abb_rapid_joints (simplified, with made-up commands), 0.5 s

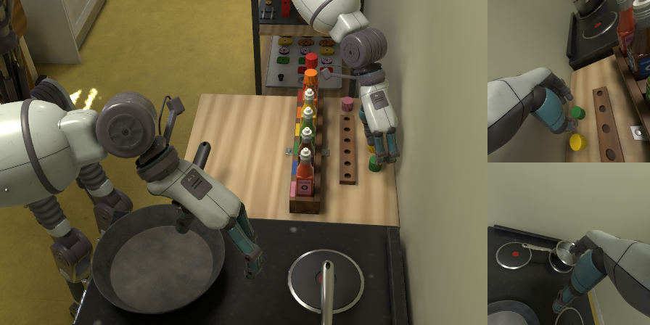R joints 101 49 -83 95 -116 71 -132, 805 -244 327, 0 0 -100, 100 0 0, 119, tips 21 -14 152, 30 130 154, 6 130 155. L joints 100 47 -116 72 109 -28 -27, 844 345 67, 8 9 -99, -77 64 0, 45, tips 21 -25 153, 33 -90 155, 9 -91 154. Torso joints 555. Base. Camera 1191 -673 1084, -42 56 -71, 83 55 -5
T_ROB_R: MoveAbsJ [100.6,49.4,-83.5,94.5,-116.1,70.9,-131.8], v10, fine, tool0;
T_ROB_R: g_MoveTo 119.0;
T_ROB_R: Set_thumb [21.3,-13.6,151.9];
T_ROB_R: Set_index [30.0,129.6,153.6];
T_ROB_R: Set_middle [5.7,130.3,154.5];
T_ROB_L: MoveAbsJ [99.6,47.1,-115.6,71.7,108.9,-28.2,-27.0], v10, fine, tool0;
T_ROB_L: g_MoveTo 45.2;
T_ROB_L: Set_thumb [21.4,-25.0,153.2];
T_ROB_L: Set_index [33.4,-90.5,154.9];
T_ROB_L: Set_middle [9.4,-90.8,154.3];
Set_torso [555.0];
Set_base [0.0,0.0,0.0];

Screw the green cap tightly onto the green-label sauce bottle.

T_ROB_R: MoveAbsJ [100.5,49.4,-83.5,94.4,-116.1,70.8,-131.8], v10, fine, tool0;
T_ROB_R: Set_index [30.0,129.5,153.6];
T_ROB_R: Set_middle [5.7,130.2,154.5];
T_ROB_L: MoveAbsJ [98.5,46.7,-115.6,71.3,108.2,-27.4,-26.8], v30, fine, tool0;
T_ROB_L: g_MoveTo 37.1;
T_ROB_L: Set_thumb [21.4,-30.0,153.2];
T_ROB_L: Set_index [33.3,-84.5,154.9];
T_ROB_L: Set_middle [9.4,-85.8,154.3];
Set_base [0.1,0.0,0.0];
